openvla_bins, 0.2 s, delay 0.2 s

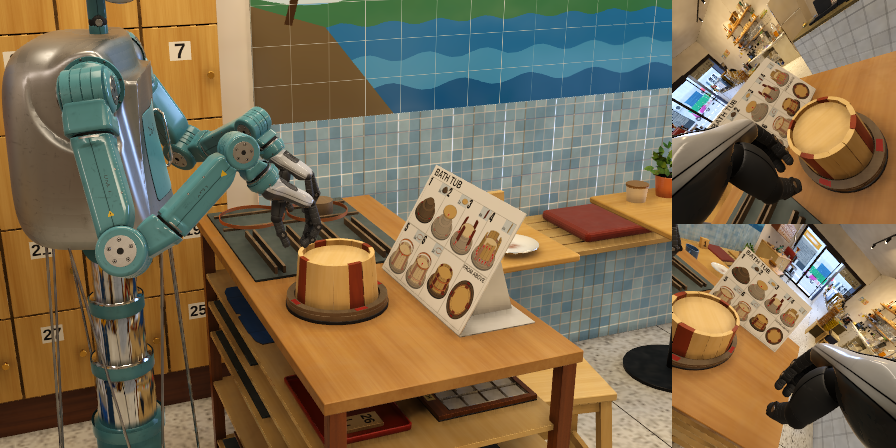R -81 31 1723, 1 94 34, 97 -10 22, 19, tips 15 30 125, 21 64 126, 4 64 125. L -92 -42 2094, 2 94 33, -99 -3 16, 20, tips 15 -30 125, 21 -65 126, 4 -65 125. Base. Camera 864, -1 -94 -33

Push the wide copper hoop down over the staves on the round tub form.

128 128 128 128 128 128 52 128 128 128 128 128 128 128 128 128 125 116 155 128 120 125 54 128 128 128 128 128 128 128 128 128 128 128 128
